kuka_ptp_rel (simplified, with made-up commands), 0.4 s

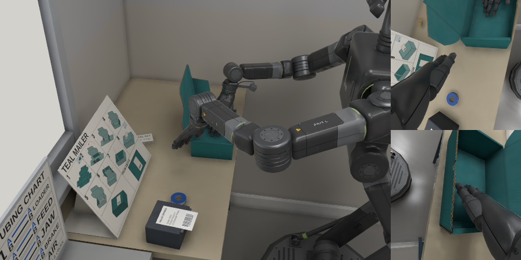R joints 35 37 -37 82 59 -80 -42, 464 -269 844, -12 -32 -94, 40 85 -34, 31, tips 55 104 75, 27 143 97, 4 156 98, -17 144 97, -39 121 88. L joints 80 30 -87 78 80 -71 6, 520 130 970, -28 25 -93, -68 63 37, 29, tips 55 -104 74, 26 -143 97, 4 -154 102, -18 -144 97, -40 -123 85. Torso joints 385. Base. Camera 346 1264 1901, 14 -80 -59, -98 -17 1

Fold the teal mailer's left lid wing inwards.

R: PTP_REL {A1 -0.01, A2 0.01, A3 -0.01, A4 0.10, A5 -0.02, A6 -0.04, A7 0.08}
R: GRIP(16.5)
R: SET_middle({middle_x 0.1, middle_y -0.5, middle_z 0.9})
L: PTP_REL {A1 0.13, A2 -6.91, A3 1.09, A4 -9.03, A5 0.44, A6 -0.65, A7 -2.90}
L: GRIP(28.5)
